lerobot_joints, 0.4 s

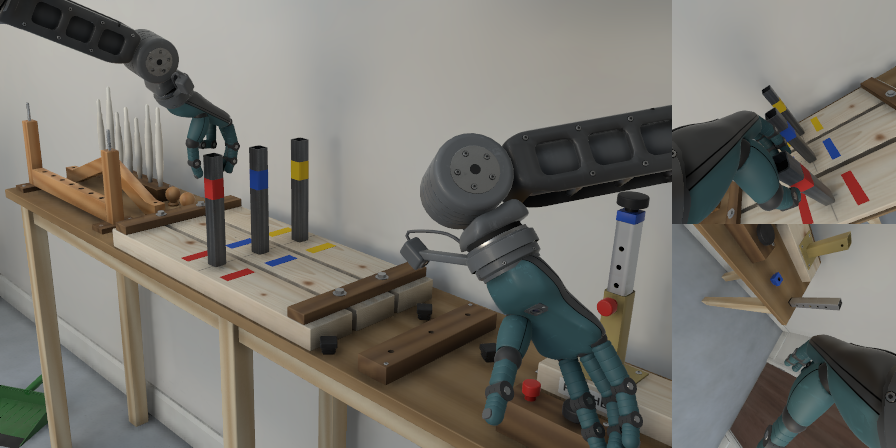R joints 0 44 -121 121 13 -104 154, -234 -245 197, -76 -11 -64, 45 -79 -41, 96, tips 15 -12 123, 21 106 124, 4 106 125, -13 107 122. L joints -23 68 -17 116 41 -30 16, 375 330 217, -1 -1 -100, -90 43 1, 44, tips 15 -17 124, 24 -76 126, 6 -76 125, -10 -40 66. Torso joints 611. Base. Camera -816 -217 565, 91 25 -33, 27 -96 1
{"right_j1.pos": -0.2, "right_j2.pos": 43.9, "right_j3.pos": -120.8, "right_j4.pos": 120.6, "right_j5.pos": 13.5, "right_j6.pos": -103.8, "right_j7.pos": 154.0, "right_grip.pos": 100, "right_thumb_x.pos": 15.0, "right_thumb_y.pos": -12.1, "right_thumb_z.pos": 123.1, "right_index_x.pos": 21.1, "right_index_y.pos": 105.7, "right_index_z.pos": 124.2, "right_middle_x.pos": 4.0, "right_middle_y.pos": 106.3, "right_middle_z.pos": 125.3, "right_ring_x.pos": -12.5, "right_ring_y.pos": 106.7, "right_ring_z.pos": 121.6, "left_j1.pos": -22.9, "left_j2.pos": 68.1, "left_j3.pos": -17.4, "left_j4.pos": 116.4, "left_j5.pos": 40.7, "left_j6.pos": -30.1, "left_j7.pos": 15.8, "left_grip.pos": 45, "left_thumb_x.pos": 14.9, "left_thumb_y.pos": -17.0, "left_thumb_z.pos": 123.9, "left_index_x.pos": 24.1, "left_index_y.pos": -75.6, "left_index_z.pos": 125.7, "left_middle_x.pos": 6.4, "left_middle_y.pos": -75.8, "left_middle_z.pos": 125.1, "left_ring_x.pos": -9.8, "left_ring_y.pos": -39.9, "left_ring_z.pos": 66.1, "t1.pos": 611.5, "forward.pos": 0.0, "left.pos": 0.0, "turn_left.pos": 0.0}

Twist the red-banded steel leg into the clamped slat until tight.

{"right_j1.pos": -0.2, "right_j2.pos": 43.9, "right_j3.pos": -120.8, "right_j4.pos": 120.6, "right_j5.pos": 13.4, "right_j6.pos": -103.8, "right_j7.pos": 154.0, "right_grip.pos": 100, "right_thumb_x.pos": 14.9, "right_thumb_y.pos": -12.0, "right_thumb_z.pos": 123.1, "right_index_x.pos": 21.1, "right_index_y.pos": 105.6, "right_index_z.pos": 124.2, "right_middle_x.pos": 3.9, "right_middle_y.pos": 106.3, "right_middle_z.pos": 125.3, "right_ring_x.pos": -12.6, "right_ring_y.pos": 106.7, "right_ring_z.pos": 121.6, "left_j1.pos": -28.8, "left_j2.pos": 37.6, "left_j3.pos": -5.7, "left_j4.pos": 123.2, "left_j5.pos": 3.2, "left_j6.pos": -59.7, "left_j7.pos": 48.2, "left_grip.pos": 45, "left_thumb_x.pos": 14.9, "left_thumb_y.pos": -16.9, "left_thumb_z.pos": 124.2, "left_index_x.pos": 24.1, "left_index_y.pos": -75.5, "left_index_z.pos": 125.8, "left_middle_x.pos": 6.4, "left_middle_y.pos": -75.7, "left_middle_z.pos": 125.1, "left_ring_x.pos": -9.8, "left_ring_y.pos": -39.9, "left_ring_z.pos": 66.2, "t1.pos": 611.7, "forward.pos": 0.0, "left.pos": 0.1, "turn_left.pos": 0.0}
